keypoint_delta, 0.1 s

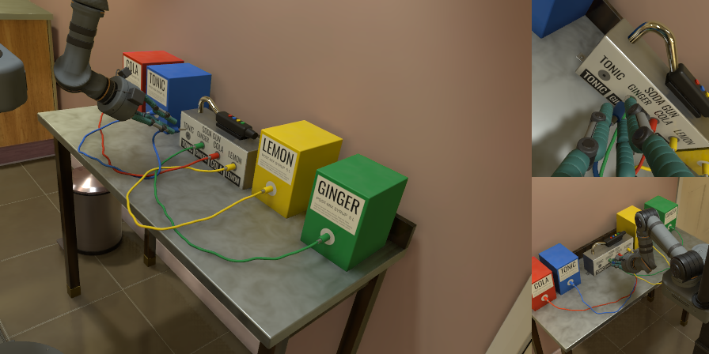R -201 488 1133, 66 54 52, 43 -84 34, 19. Camera 605, 7 47 88, 99 -15 0

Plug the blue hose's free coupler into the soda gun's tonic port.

R494530508497484522485498516
